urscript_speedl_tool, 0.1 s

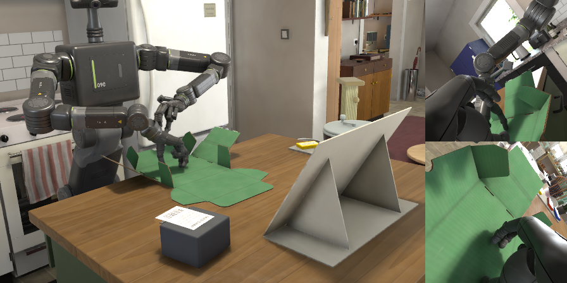R -155 503 1435, 14 98 -13, 77 -3 64, 53, tips 14 13 124, 24 80 125, 6 81 125, -10 40 66, -22 39 60. L -202 401 1574, -21 77 -60, 27 64 72, 48, tips 13 -18 124, 23 -81 125, 6 -82 125, -10 -40 66, -21 -39 60. Base. Camera 521, -1 28 96, 100 4 0

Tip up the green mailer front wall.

speedl(in_tool([-0.001, -0.003, 0.001, 0.00, 0.00, 0.00]), a=5) # right
rq_move(115) # right
set_thumb([0.000, 0.000, 0.000]) # right
set_index([0.000, 0.000, 0.000]) # right
set_middle([0.000, 0.000, 0.000]) # right
set_ring([0.000, 0.000, 0.000]) # right
set_little([0.000, 0.000, 0.000]) # right
speedl(in_tool([-0.069, 0.045, -0.120, -0.04, 0.34, 0.41]), a=5) # left
rq_move(131) # left
set_thumb([0.004, -0.040, 0.001]) # left
set_index([0.000, 0.041, 0.000]) # left
set_middle([0.000, 0.036, 0.000]) # left
set_ring([0.000, 0.000, 0.000]) # left
set_little([0.000, 0.000, 0.000]) # left
set_base([0.000, 0.000, 0.00])
